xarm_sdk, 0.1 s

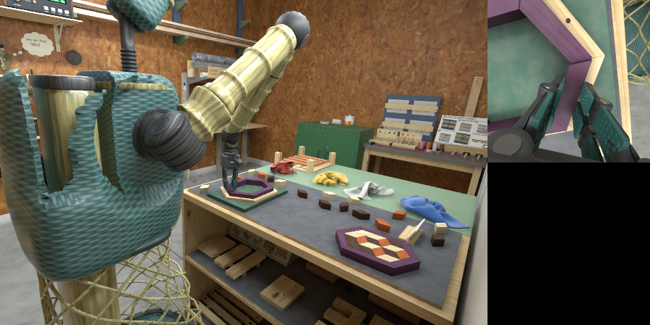R 486 19 71, 0 -2 -100, -89 45 -1, 23. Base. Camera -304 -841 508, 69 68 -27, 71 -70 4
arm.set_servo_cartesian([485.8, 18.7, 71.2, -179.4, -0.7, -116.9])
arm.set_gripper_position(174)
base.move(0.0, 0.0, 0.0)

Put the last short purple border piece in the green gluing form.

arm.set_servo_cartesian([484.7, 19.1, 68.1, -179.3, -0.8, -116.9])
arm.set_gripper_position(100)
